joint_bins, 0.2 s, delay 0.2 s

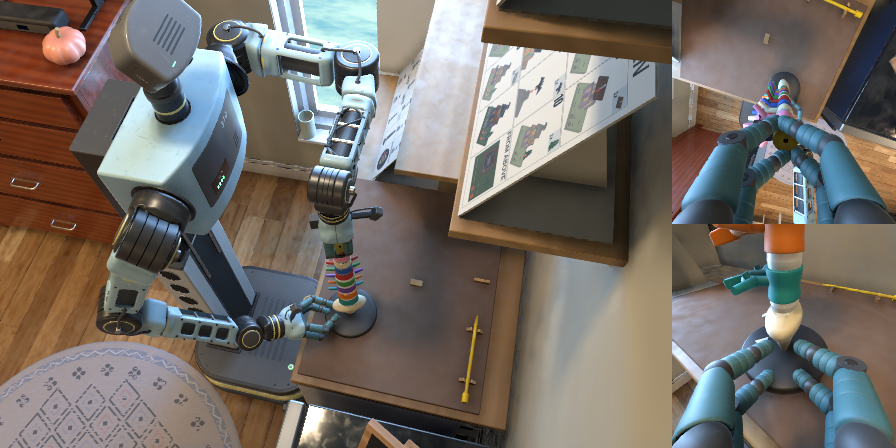R joints -34 14 -15 89 136 -21 -51, 325 -114 813, 76 53 -38, 57 -82 0, 20, tips 18 -18 131, 19 18 131, -19 18 131, -19 -18 131. L joints 89 3 -84 94 89 -96 -161, 368 -83 1149, 0 0 -100, 31 -95 0, 0, tips 20 0 129, 19 -9 133, -19 2 128, -19 10 134. Torso joints 852. Base. Camera 589 -631 2257, -19 47 -87, 97 24 -8

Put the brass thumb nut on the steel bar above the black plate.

128 128 128 128 128 128 128 46 128 128 128 128 128 128 128 128 128 128 128 128 128 128 128 128 128 128 128 31 128 132 129 128 123 129 128 122 129 128 134 129 128 128 128 128
